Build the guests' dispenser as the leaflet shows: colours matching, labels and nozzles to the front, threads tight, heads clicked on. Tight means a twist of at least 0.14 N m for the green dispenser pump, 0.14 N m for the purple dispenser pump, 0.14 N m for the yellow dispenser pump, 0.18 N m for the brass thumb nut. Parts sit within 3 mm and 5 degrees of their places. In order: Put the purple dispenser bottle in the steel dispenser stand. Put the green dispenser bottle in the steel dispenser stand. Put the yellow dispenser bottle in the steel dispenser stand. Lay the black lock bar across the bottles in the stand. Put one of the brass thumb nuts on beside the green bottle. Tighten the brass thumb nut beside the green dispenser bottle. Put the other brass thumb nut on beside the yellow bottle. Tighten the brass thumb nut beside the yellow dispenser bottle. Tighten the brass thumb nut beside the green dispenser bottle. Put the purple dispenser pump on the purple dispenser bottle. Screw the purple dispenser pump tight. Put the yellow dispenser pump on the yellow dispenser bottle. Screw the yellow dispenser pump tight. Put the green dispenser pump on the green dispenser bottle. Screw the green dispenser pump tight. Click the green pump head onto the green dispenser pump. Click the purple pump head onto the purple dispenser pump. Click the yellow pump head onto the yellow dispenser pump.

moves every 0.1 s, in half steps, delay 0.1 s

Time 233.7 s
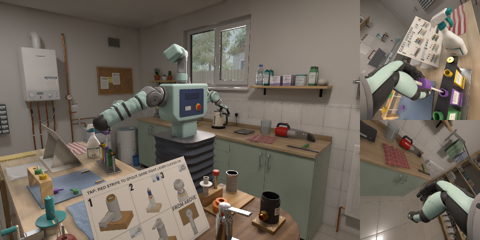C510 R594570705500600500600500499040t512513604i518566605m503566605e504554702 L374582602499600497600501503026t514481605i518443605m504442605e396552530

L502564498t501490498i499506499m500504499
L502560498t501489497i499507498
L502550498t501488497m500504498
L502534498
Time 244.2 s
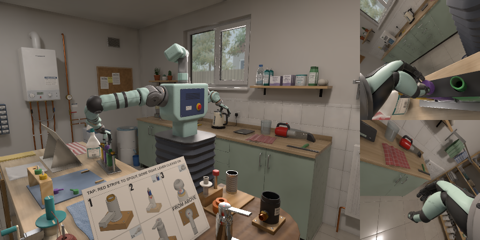C510 R595570705500600500600500499040t512513604i518566605m503566605e504554702 L375601601498600500451499413015t514476605i517446605m503449604e391527523

L496514500498616498500i501500500m500491504
L496514500498616498500i501500501e475528593
L498514500498602498500t499498500i501499501m500496503e480516582
L498514500498558500500t500495499i500502500m500500501
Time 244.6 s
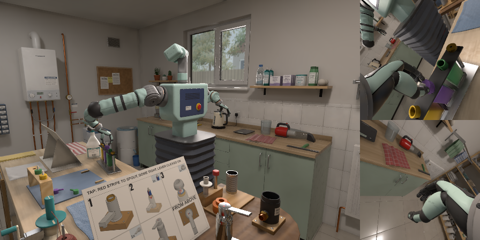C510 R595570705500600500600500499040t512513604i518566605m503566605e504554702 L374601601500600501402500481015t513475604i518446605m504448604e385534540

L498514498498520500500t500494499m500501500
Li500502499
hold
L500508500t500495499
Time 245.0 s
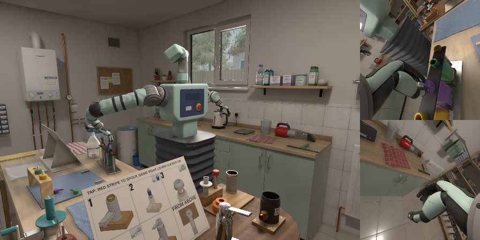C510 R595570705500600500600500499040t512513604i518566605m503566605e504555702 L374601601499600500400499506015t514475604i518446605m504449604e384535545

L500494500t500494499
L502484500500488498500
L504484500500448500500t499502501i500500501m500497501
L506490497500412500500i500499501
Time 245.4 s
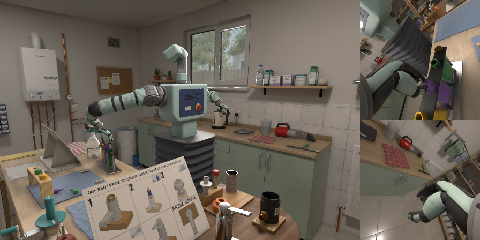C510 R594570705500600500600500499040t512513604i518566605m503566605e504555702 L374600601500600500400500503009t514471604i518447604m504449604e384534544

L506494495502398500500
L504496498504396500500
L502496500504396500500t500501500
L500496500502404500500e523456444
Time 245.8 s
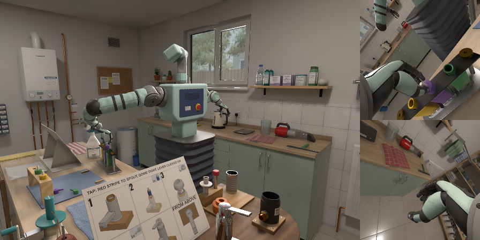C510 R594569704500600500600500499040t512513604i518566605m503566605e505554702 L375599601500600499424499435015t513474605i518446605m504446605e388530529

L500496502502444500500
hold
hold
L502496500
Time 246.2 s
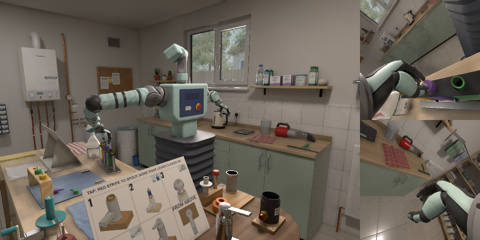C510 R594570705500600500600500499040t512513604i518566605m503566605e504554702 L374599601500600500459500409016t513475605i518446605m504446605e391524522

hold
hold
L504496498
L504496498500492500500
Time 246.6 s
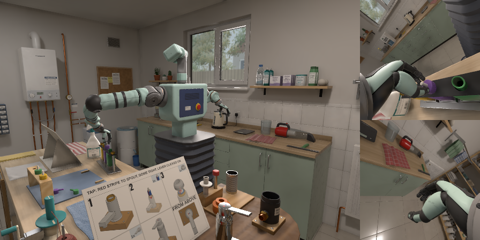C510 R594570705500600500600500499040t512513604i518566605m503566605e504554702 L374599601500600500459500409016t513475605i518446605m504446605e391524522

L504498500500456500500
L502500500500424500500
L504510500502444500500
L504520500502486500500
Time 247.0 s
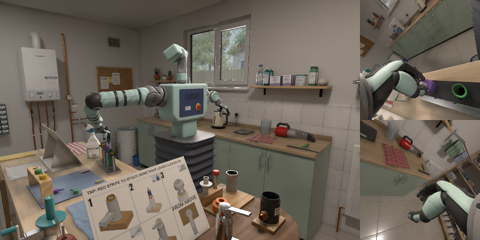C510 R594570705500600500600500499040t512513604i518566605m503566605e504554702 L374599601500600499489499401016t513475605i518446605m504446605e392520519

L502518500498542502500e497546510
L500514496498588502500
L497514494500610498500
L498514496500616498500i500498501
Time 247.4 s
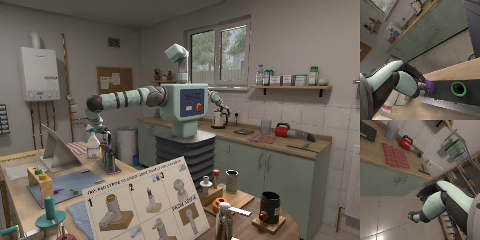C510 R595570705500600500600500499040t512513604i518566605m503566605e504554702 L375601601499600500464500407015t513476605i518448605m504448605e392526521

L498514496498616500500m499498501
L498514496498616500500t500499499i500497501
L498514498498616500500i501497501m500497501
L498512498496616502500m500497502
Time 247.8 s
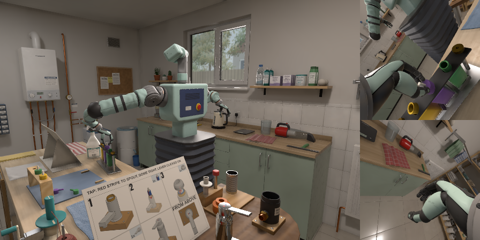C510 R595570705500600500600500499040t512513604i518566605m503566605e504554702 L375601601500600502405501467015t513476605i517447605m503448604e386535536

L498512498496618502500e486504580
L498512498498618500500t498498500m500497503e489496569
L498512498498616500500m500496503
L498512500498616500500i500498501
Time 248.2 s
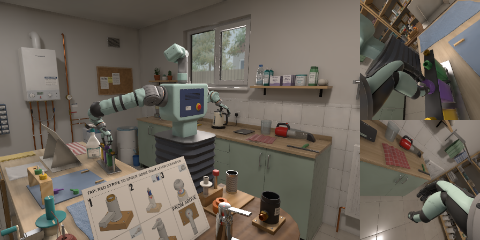C510 R595570705500600500600500499040t512513604i518566605m503566605e504554702 L374601601500600501415499552016t514476604i518446605m503448604e383535552

L500512500498616502500m500496503e500508522
L500510500498610502500t497498500e499500510
L500498498498572500500
L500484498500522498500m500495504
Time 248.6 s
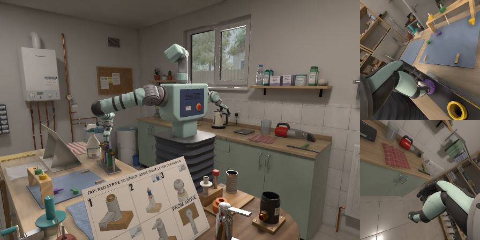C510 R595570705500600500600500499040t512513604i518566605m503566605e504555702 L374601601499600500484499599016t514475604i518446606m503447604e382534557

L500484496500462500500t500501500i500501500
L502490496500412500500t501501500i500501499m500501499
L504494498500392500500i500502499m500503498
L504496498502386500500e502498476
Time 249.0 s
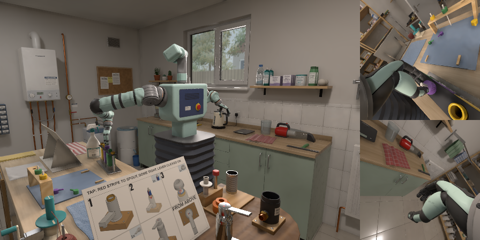C510 R594570705500600500600500499040t512513604i518566605m503566605e505554702 L374599601500600500462500593017t512474604i518445606m503443608e381531557

L504496496502386500500
L504496496502386498500m500501499
L502498498502386500500
L502498498500386500500
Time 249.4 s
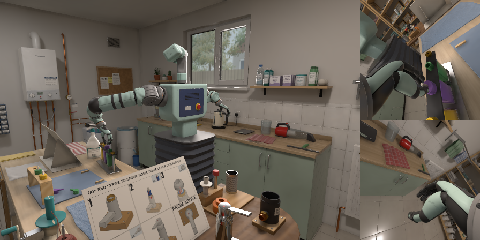C510 R594570705500600500600500499040t512513604i518566605m503566605e505554702 L374599601500600500405500530016t512475604i518447605m503446606e382530549

L504496498502386500500
L504496498502386500500
L504496500502386500500
L502496500502386500500
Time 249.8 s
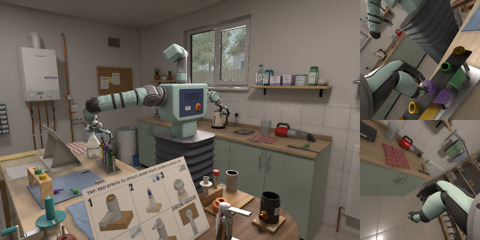C510 R594569705500600500600500499040t512513604i518566605m503566605e505554702 L375599600500600499416499446015t512475604i518447605m503446605e386527533

L502496500502390502500
Re498502498 L502498500502394502500e517442466
L504506502504428502500
L504518502504472500500
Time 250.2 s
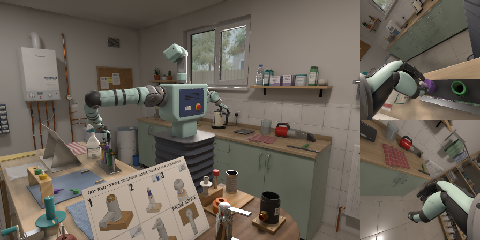C510 R594569704500600500600500499040t512513604i518566605m503566605e504555702 L374599600500600498485498401015t512475604i518447605m503446605e391517521

L502520500500522500500
L502514496500566502500
L501514494500590500500i500499501
L499514494500604498500t501500500i500498501m500498501
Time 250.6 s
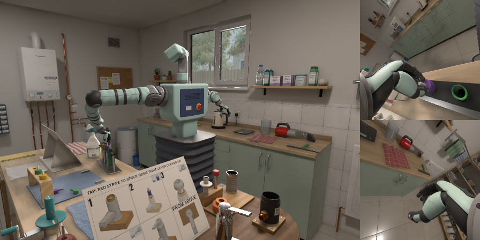C510 R595570705500600500600500499040t512513604i518566605m503566605e504555702 L375601601499600500475500403015t512475604i518448604m504448604e390520522

L498514496498614498500e473546571
L498514496498618500500t501499500i500497501
L500514496498618502500m500497501
L500514496498618502500i501497502m500497502
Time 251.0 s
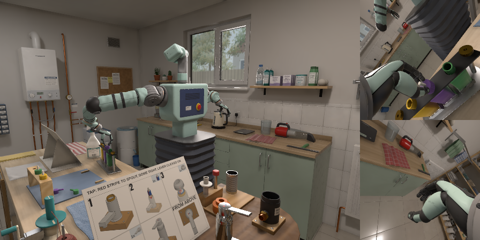C510 R595570705500600500600500499040t512513604i518566605m503566605e504555702 L375601601500600501412501453015t513475604i517448605m504448604e385529535

L500512496498618500500
L498512498496618500500m500496503
L498512498498618502500
L498512498498616502500
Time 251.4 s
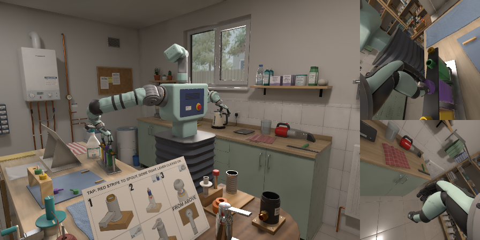C510 R595570705500600500600500499040t512513604i518566605m503566605e504555702 L374601601500600501408500538015t514476604i518447606m504448604e382532551

L498514498498616500500t499499500m499495503
L498514498500618500500i500498500
L498512498500602500500
L500512500500558500500t498499500m499494503
